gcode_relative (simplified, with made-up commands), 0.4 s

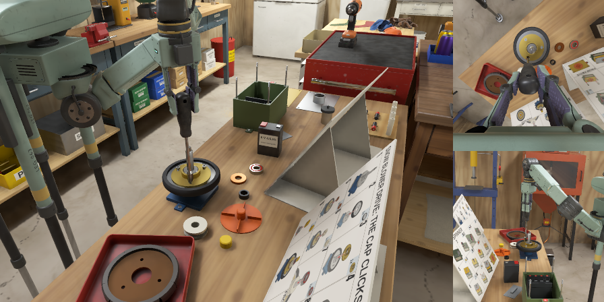R 613 -169 283, 0 2 -100, 77 64 1, 31. Base. Camera 856 -794 570, -20 83 -53, 98 22 -2

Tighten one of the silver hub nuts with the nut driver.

G91 G1 X-0.5 Y-2.0 Z1.1 A0.2 B0.0 C48.8 S22.0
